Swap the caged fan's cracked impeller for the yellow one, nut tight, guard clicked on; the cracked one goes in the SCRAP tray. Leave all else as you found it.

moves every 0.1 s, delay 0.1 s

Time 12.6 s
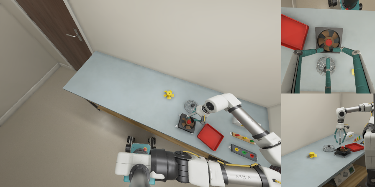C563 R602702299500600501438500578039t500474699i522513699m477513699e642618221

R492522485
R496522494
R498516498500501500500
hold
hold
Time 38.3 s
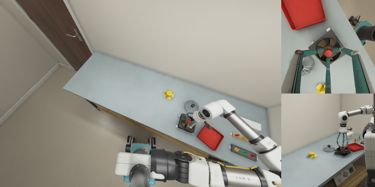C563 R599710293500600500400500502034t500476699i521512699m479512700e642622217

hold
R499499499500498500500t500502500i498499500m503499500
R499499499500497500500t500504500i496498500m505498500
R498499499500495500500t500504500i496498500
R498499499500493500500t500504500i496498500m504497500
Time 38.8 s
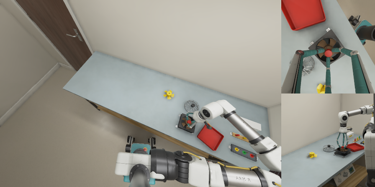C563 R599710293500600500400500501028t500479699i518510699m483510700e642621217

R498499499500487500500t500504500i499500500m505497500
R499499499500481500500t500504501m501500500
R499499499500468500500t500502500i496497499m504498499
R498499500500456500500t500507497i488492496m513493495
R498499500500444500500t500513494i481489492m522489491
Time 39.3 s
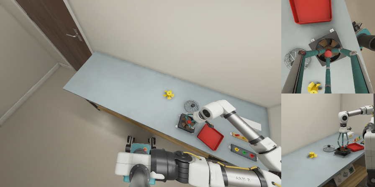C563 R600710293500600500402500482024t500483700i517510700m483509700e643623217

R498499500500437500500t500516494i480489492m524488490
R498498500500433500500t500510497i487494496m517492494
R498498499501432500500
R498498499501431500500
R498498499501431500500
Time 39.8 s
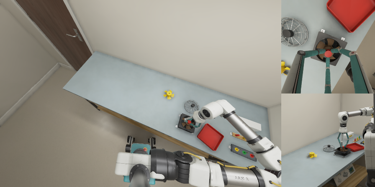C563 R599710293499600500455499411021t500484699i515509699m484508700e644627217

R498498499500430499500
R498498499500430499500t500512496i485493495m520492493
R498498499500430499500t500510497i487494496m518493494
R498498499500431500500t500511496i486494495m519492493
R499498499500431500500t500513496i484493494m521491492
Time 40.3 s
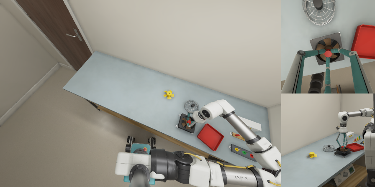C563 R599710293500600500547500411021t500483699i515508699m484508700e645631217

R499497499500430500500t500514495i482491493m523490491
R499497499500430500500t500515495i481491493m524489491
R499497499500430500500
R499496499500431500500
R499496499500431500500
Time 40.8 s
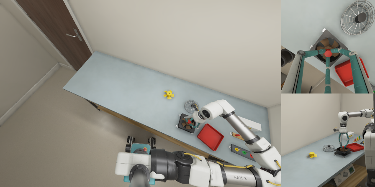C563 R599710293500600500599500486021t500483699i515508699m485508700e645633217

R500496499500431500500
R500496499500430500500
R500496499500430500500e500503498
R500496499500434500500e500503498
R500496500501452500500i480492493e500503496
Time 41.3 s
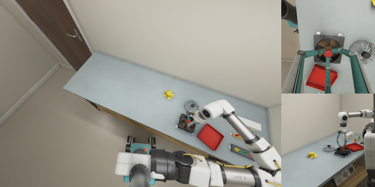C563 R599710293500600500569501573021t500484699i515508699m485508700e646634217

R500496500501472500500e499500497
Re499499497
hold
hold
Ri479492492m522489490
